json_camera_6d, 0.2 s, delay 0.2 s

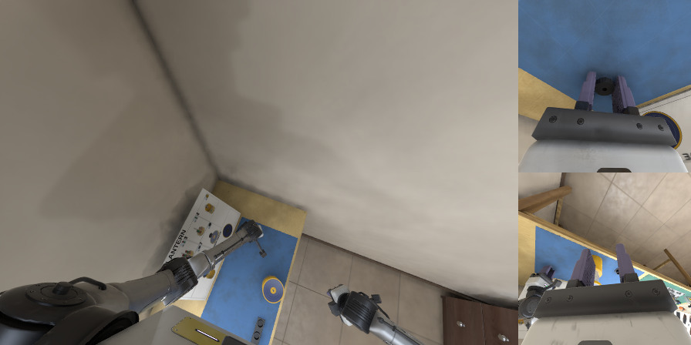R 277 458 676, -1 42 91, 34 85 -39, 36. L -32 322 951, 0 42 91, -94 30 -14, 29. Base. Camera 1014, 0 -42 -91
{"right": {"position": [0.277, 0.458, 0.676], "rotation": [0.940, -0.306, 0.152, 0.342, 0.854, -0.393], "gripper": 0.036}, "left": {"position": [-0.032, 0.322, 0.951], "rotation": [0.334, 0.855, -0.398, -0.943, 0.302, -0.141], "gripper": 0.029}, "base": [0.000, 0.000, 0.000]}

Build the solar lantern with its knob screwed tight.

{"right": {"position": [0.277, 0.458, 0.676], "rotation": [0.940, -0.307, 0.152, 0.342, 0.854, -0.393], "gripper": 0.036}, "left": {"position": [-0.032, 0.322, 0.951], "rotation": [0.334, 0.856, -0.395, -0.943, 0.303, -0.140], "gripper": 0.000}, "base": [0.000, 0.000, 0.000]}
